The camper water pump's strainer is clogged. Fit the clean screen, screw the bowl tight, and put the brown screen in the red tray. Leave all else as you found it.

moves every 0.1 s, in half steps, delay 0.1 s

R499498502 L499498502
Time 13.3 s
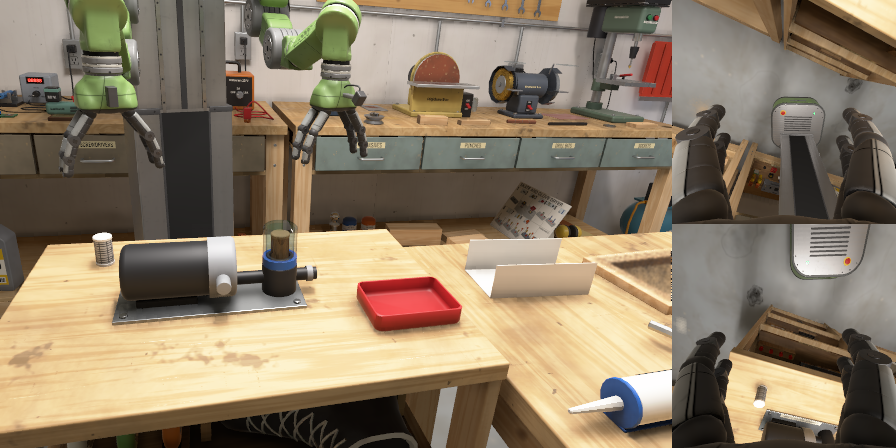C522 R405560458500600500582500558126t518426647i518574647m482574647r482426647e382524526 L500560501500600500418500442126t518574647i518426647m482426647r482574647e469514569

B502502498
B509507493
R501500503 B518515485
B527523478
B535530471
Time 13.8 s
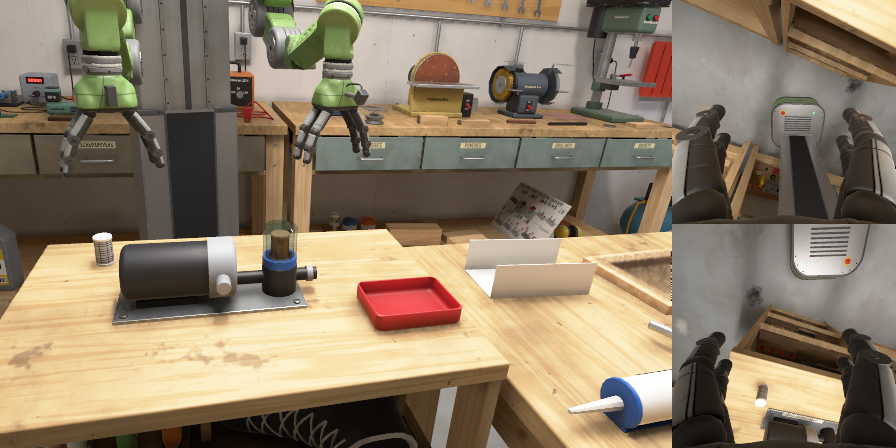C522 R406560457501600500583500555126t518426647i518574647m482574647r482426647e385524526 L502560497501600500417500445126t518574647i518426647m482426647r482574647e473514567

B542535466
B548539461
B552542458
L498500499 B555544456
B555544455
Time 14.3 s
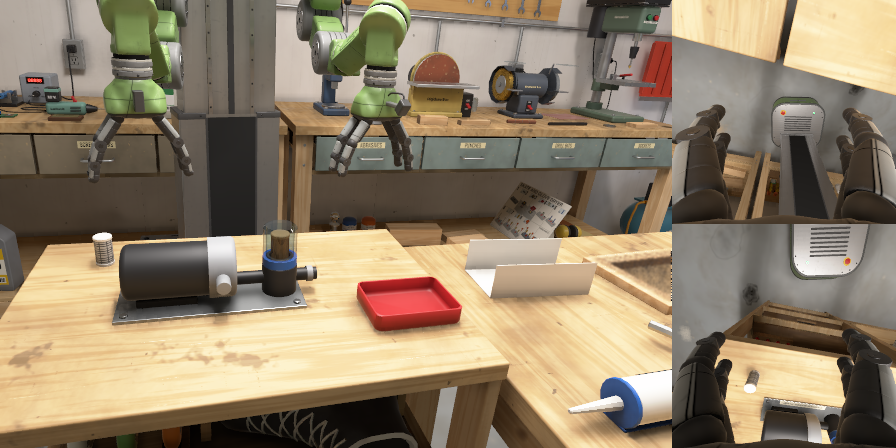C522 R421560449500600500590500544126t518426647i518574647m482574647r482426647e407524521 L522560476500600500410500456126t518574647i518426647m482426647r482574647e499514551

B553542456
B551540458
B547538462
B540533467
B532527473
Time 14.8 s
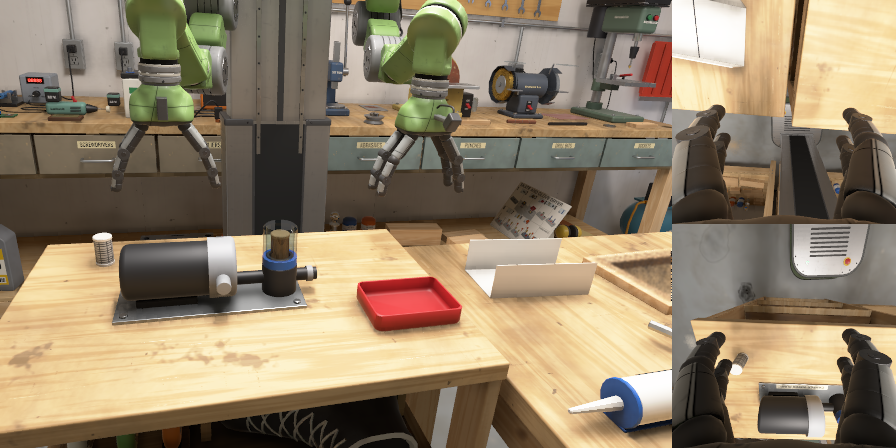C522 R435561438500600500595500530126t518426647i518574647m482574647r482426647e432524512 L539561450500600500405500470126t518574647i518426647m482426647r482574647e528514527

B524521480
B516514487
hold
hold
hold
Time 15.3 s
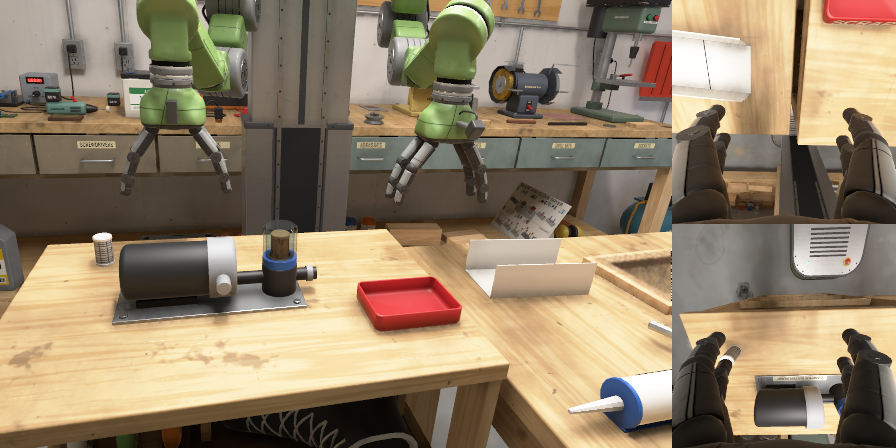C522 R440560434500600500597500525126t518426647i518574647m482574647r482426647e442524507 L544561440500600500403500475126t518574647i518426647m482426647r482574647e539514516

hold
hold
hold
hold
hold
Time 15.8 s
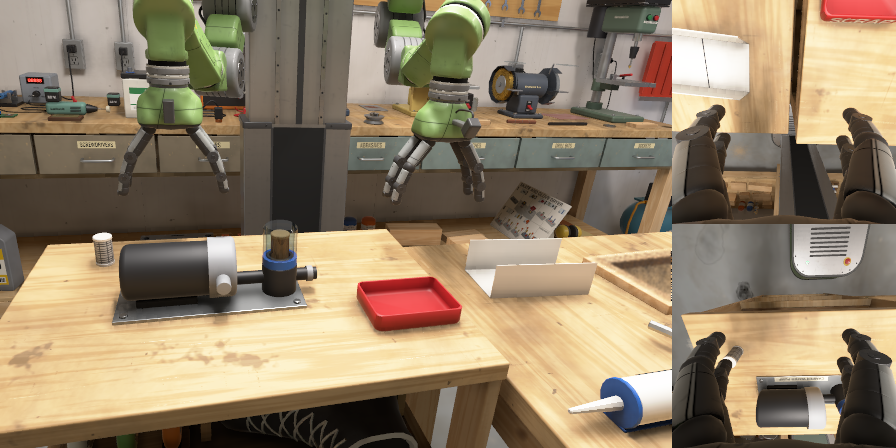C522 R439561434500600500597500525126t518426647i518574647m482574647r482426647e442524506 L543560441500600500403500475126t518574647i518426647m482426647r482574647e538514516

hold
hold
hold
R498498489500498500500t500505500i500495500m500495500r500505500 L488496492500504500500t500494500i500506500m500506500r500494500
R496496473500496500500t500511500i500489500m500489500r500511500e499488476 L475496481500510500500t500489500i500511500m500511500r500489500e498500489
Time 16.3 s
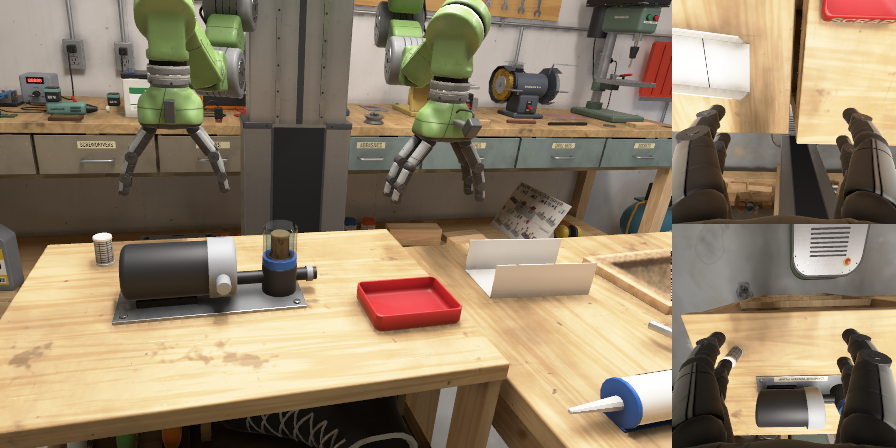C522 R439560434500600500597500525126t518426647i518573647m482573647r482427647e442524507 L543560441500600500403500475126t518574647i518426647m482426647r482574647e538514516

R491492456500494500500t500511500i500489500m500489500r500511500 L453492466500518500500t500489500i500512500m500512500r500488500
R487490441498492499500t500509499i500489499m500489499r500511499 L435488457500524500500t500491500i500511500m500511500r500489500
R483488424497490501500t500506500i500489500m500489500r500511500 L419486446500530500500t500494500i500511500m500511500r500489500
R483484414499488502500t500505500i500489500m500489500r500511500 L411484438500534500500t500495500i500511500m500511500r500489500
R483484410500488500500t500506500i500488500m500488500r500512500 L408482436499534502500t500495500i500511500m500511500r500489500
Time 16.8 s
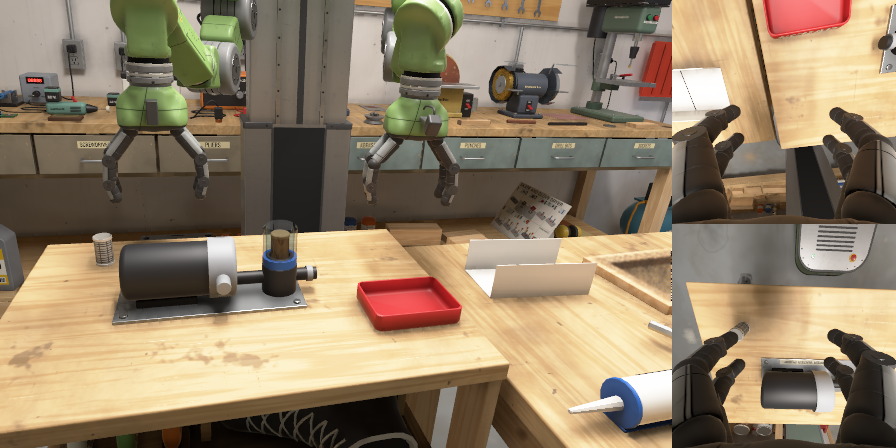C522 R436558419500600500595500532098t518442647i518555647m482555647r482445647e441521494 L528558430501600501400501495097t518558647i518445647m482445647r482555647e535512507

R482484411498488499500t500507500i500489500m500489500r500511500 L408482436499536502500t500493500i500511500m500511500r500489500
R485484422497490501500t500508500i500489500m500489500r500511500 L408482436497536501500t500492500i500511500m500511500r500489500
R487486436497492501500t500508500i500488500m500488500r500512500 L408480436497536501500t500491500i500505500m500505500r500496500
R492490454497494501500t500509500i500488500m500488500r500512500 L407480438498534503500t500491500i500505500m500505500r500495500
R496492471497496501500t500509500i500489500m500489500r500511500 L410482440498534503500t500491500
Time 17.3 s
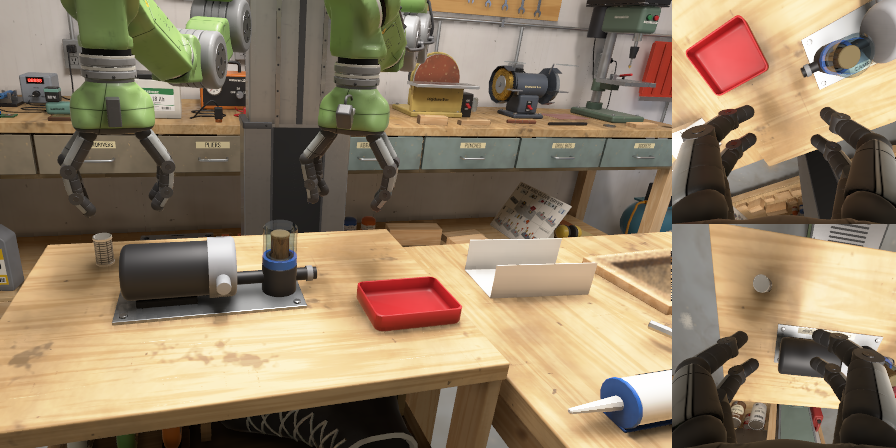C522 R432555399500600501592500540068t518453647i518538647m482538647r482462647e439516473 L504554413501600501403501526072t518546647i518459647m482459647r482542647e525504488

R499494487t500509500i500495500m500495500r500505500 L420484444497532501500t500500499i500506499m500506499r500494499
Rt500511500i500496500m500496500r500504500e499476497 L431486452497528501500t500487498i500525495m500525495r500475495
Rt500503500i500494499m500494499r500506499 L448488466498520503500t500497500i500501500m500501500r500499500
Rt500514497i500477493m500477493r500523493 L468492479498512503500i500494501m500494501r500506501
Rt500504500i500501500m500501500r500499500 L487496491499506502500
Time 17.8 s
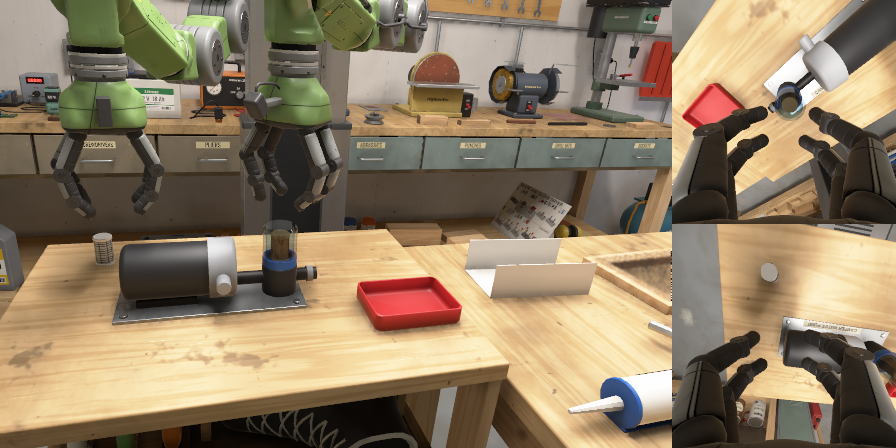C522 R431555396500600500591500541045t518466647i518527646m482527646r482473646e438514470 L485551400501600501412500547049t518536646i518471646m482471646r482529646e514494473

R502498504500498500500t500509498i500493498m500493498r500507498
Rt500498501i500511503m500511503r500489503
R501498503500500500500 L503498502
hold
hold
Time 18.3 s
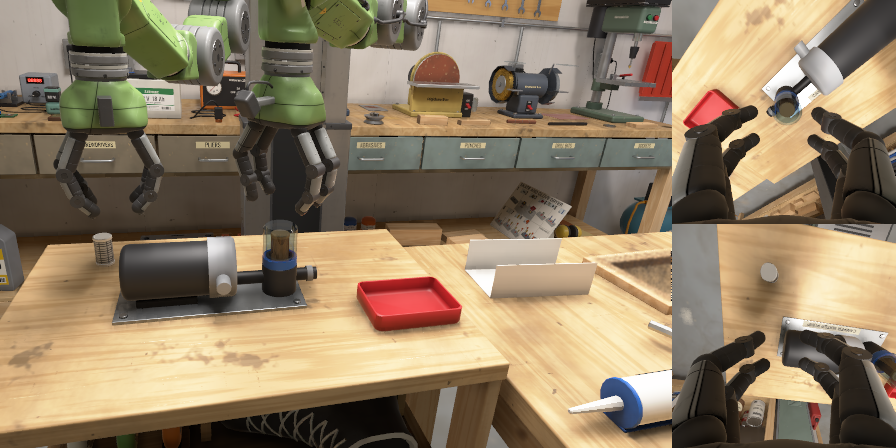C522 R431555396500600500591500542039t518472646i518527646m482527646r482473646e438514470 L484551399500600501413500549060t518538647i518463647m482463647r482538647e513493471

hold
hold
R502496504
R504496505 L504496505
hold
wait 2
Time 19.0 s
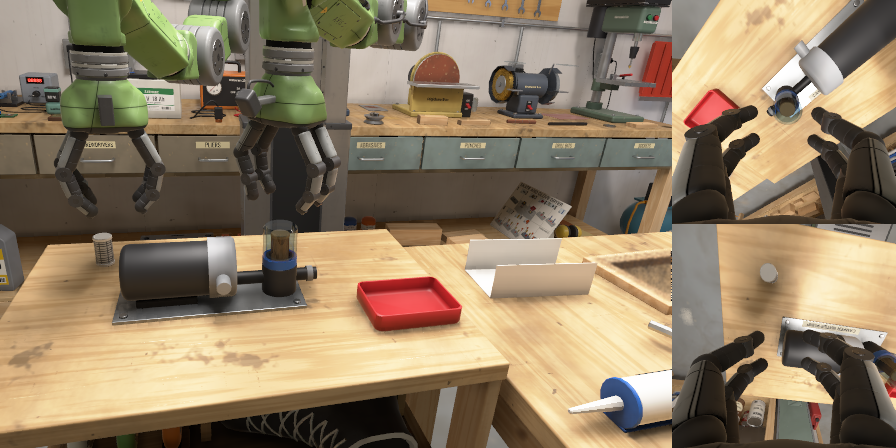C522 R431555396500600500591500542041t518471646i518528647m482528647r482472647e438514470 L485550400500600500413500549060t518538647i518463647m482463647r482538647e513493471

L499510504t500497500i500502500m500502500r500497500
L498524506t500493499i500510499m500510499r500490499
L497538508t500498500i500502500m500502500r500498500
L497548505t500495500i500505500m500505500r500495500
L498552506t500493499i500510498m500510498r500490498
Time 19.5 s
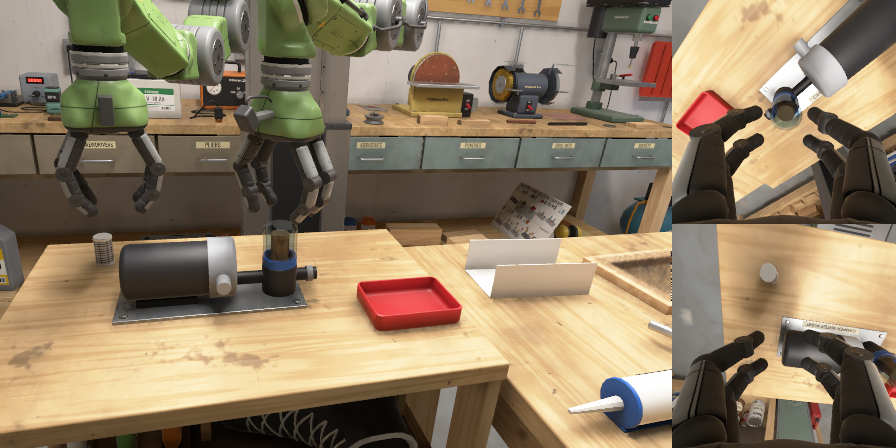C522 R431555396500600500591500542041t518471646i518528647m482528647r482472647e438514470 L484556400500600501413500549050t518534646i518468646m482467646r482532646e513495472

L499550504t500481495i500527492m500527492r500473492
L502540504t500498501i500502501m500502501r500498501
L502528504t500503502m500495503
L502526504t500490497i500516496m500514496r500484496
Lt500473489i500537483m500536483r500463483
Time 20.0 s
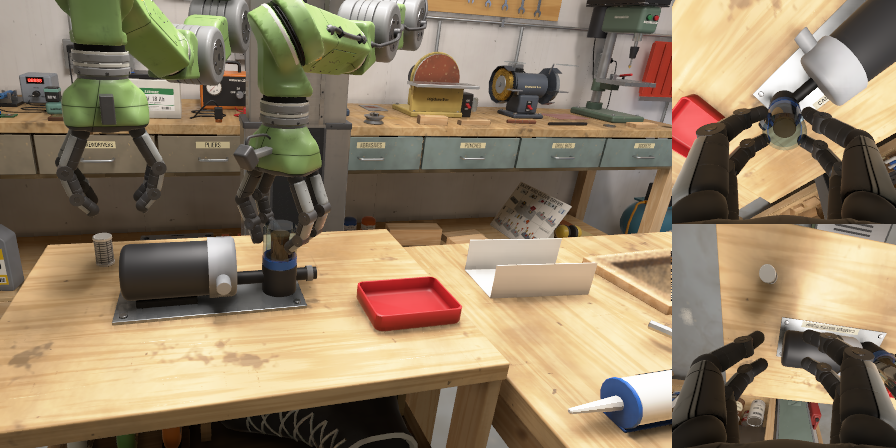C522 R432555396500600500591500542041t518471646i518528647m482528647r482472647e438514470 L484567401500600501413500549037t518527647i518474646m482476646r482525646e513500472

Lt500473488i500539480m500536481r500463481
Lt500474488i500538480m500532483
Lt499471486i500541476m500535480r500463478
Lt499468484i500545472m500539476r500460474
L502496501497498501500
L502496501497488501500
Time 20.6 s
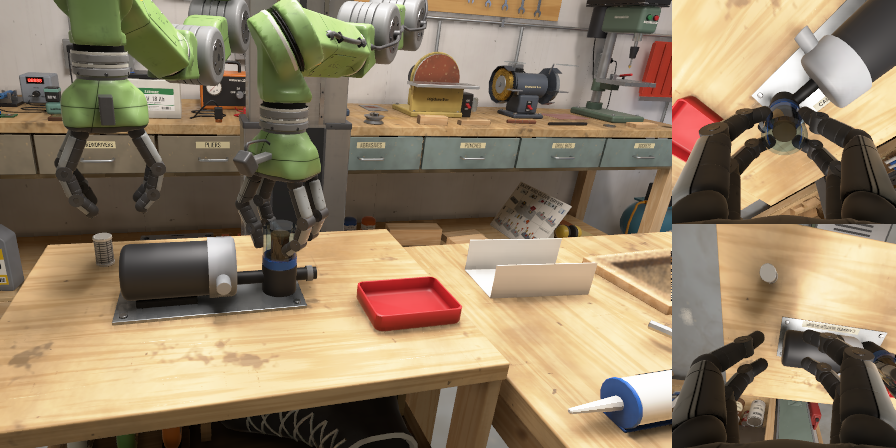C522 R431555396500600500591500542041t518471646i518528647m482528647r482472647e438514470 L484567401500600501413500549028t519522645i518478645m482483644r482518644e513501472

L502496501500472500500
L500496500500436500500
L499496502498402499500
L499496502497384501500
L500496500497380501500
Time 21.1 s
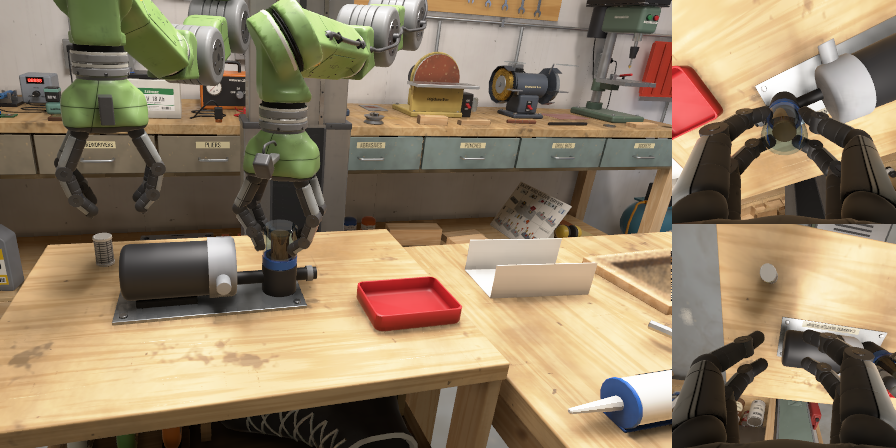C522 R431555396500600500591500542041t518471646i518528647m482528647r482472647e438514470 L483567401500600501401500511028t519522645i518478645m482483644r482518644e513502472

L500496500498380499500
L500496500498382499500
L501496498498382499500
L501496498500380500500
L503496499498380499500
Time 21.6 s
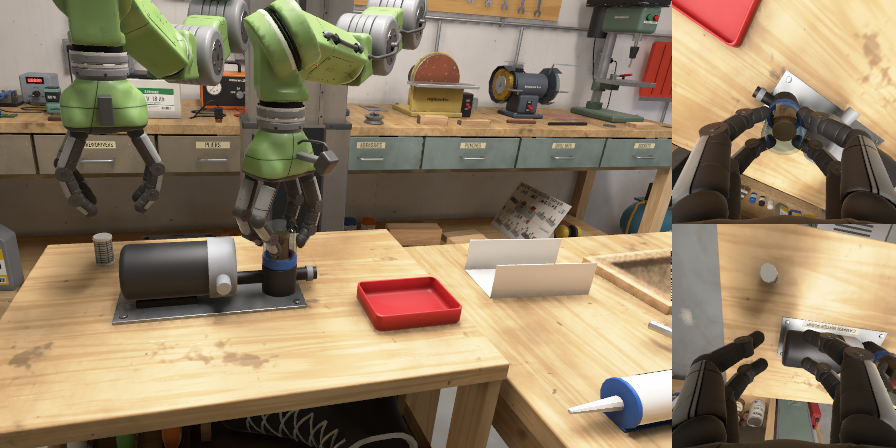C522 R431555396500600500591500542041t518471646i518528647m482528647r482472647e438514470 L483567401500600500440500420028t519522645i518478645m482483644r482517644e512506472

L503496499498382499500
L503496499498382499500
L504496501500382500500
L504496501500382500500
L504496501500382500500
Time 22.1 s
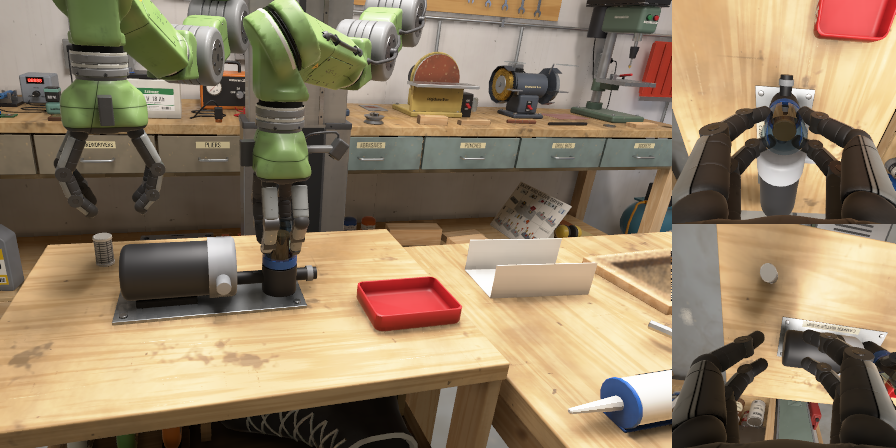C522 R431555396500600500591500542041t518471646i518528647m482528647r482472647e438514470 L482567400500600500539500408028t519522645i518478645m482483644r482517644e512508471

L505496503498382499500
Re499484502 L505496503501382498500e498506499
L505496503501382498500
L505496503500382500500
L504496505500382500500
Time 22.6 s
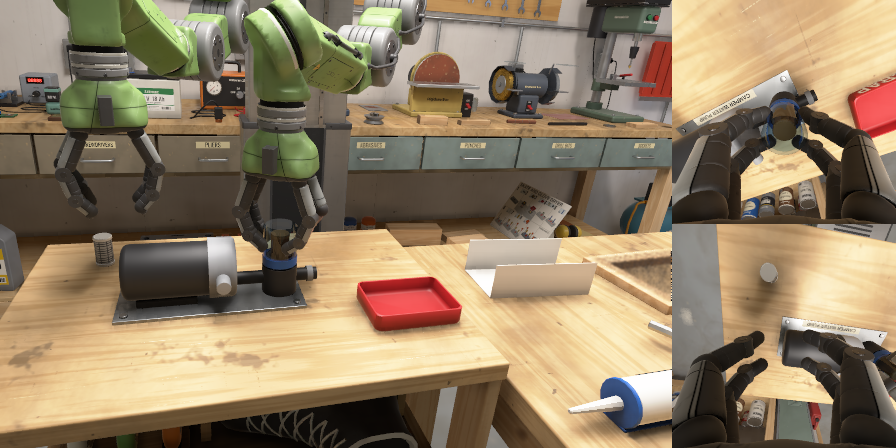C522 R431555396500600500591500542041t518471646i518528647m482528647r482472647e438512471 L483567399500600500599500487028t519522645i518478645m482483644r482517644e512510471

L504496505500382500500
L504496505500382500500
L504496505500382500500
L501496506500382500500
L501496506500390500500t499476489i501536481m501530484r501468483
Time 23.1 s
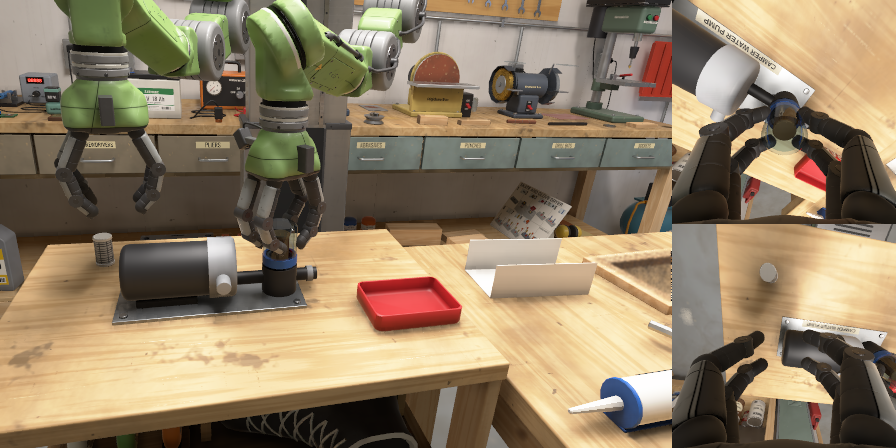C522 R431555396500600500591500542041t518471646i518528647m482528647r482472647e438512471 L484567399500600500561500579028t519522645i518478645m482483644r482517644e513512471

L501496506499430502500t500491497i500514496m500511496r500488496
L501496503t500501500i500500501m500499500r500501500
Lt500501500i500499500m500499500r500501500
L501498503500504500500t500501500i500499500m500499500r500501500
L501498503500514500500t500501500i500498500m500499500
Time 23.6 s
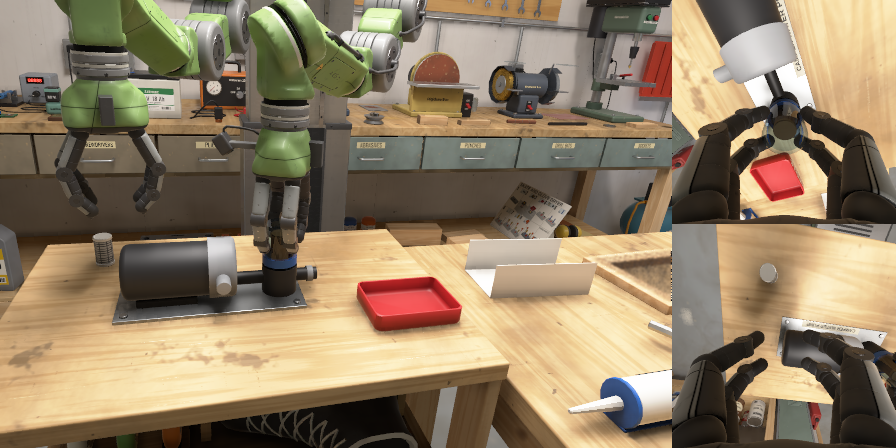C522 R431555396500600500591500542041t518471646i518528647m482528647r482472647e438512471 L484566400500600499514500599033t519525645i518476646m482481645r482521645e513512471

L499498504500530500500t500502500i500498500m500498500r500501500
L498498503500564500500i500498499r500501499
L498498503500596500500m500498499
L499498504500614500500t500499499
L499498504500618500500
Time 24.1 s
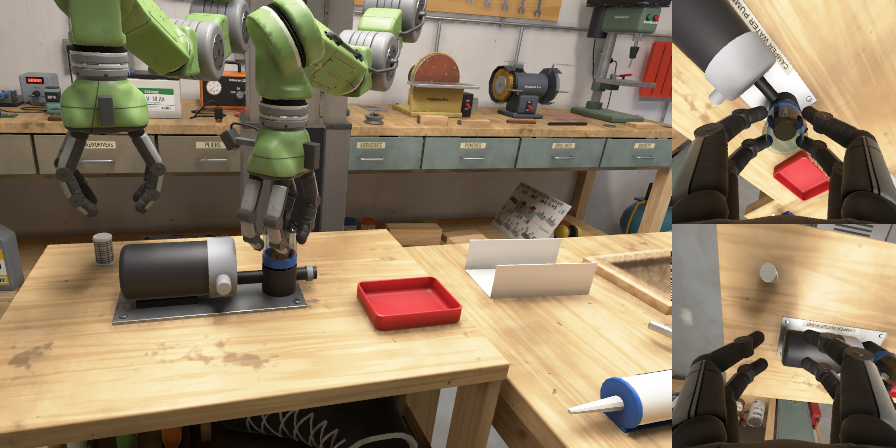C522 R431555396500600500591500542041t518471646i518528647m482528647r482472647e438512471 L484566400500600500553500585037t520527645i518474645m482479645r482523645e512512471

L501498506501618498500t500499500
L502498504501618498500m500501500
L501498503500618500500r500498500
L501500503500618500500r500499500
L501498506500618500500m500501500
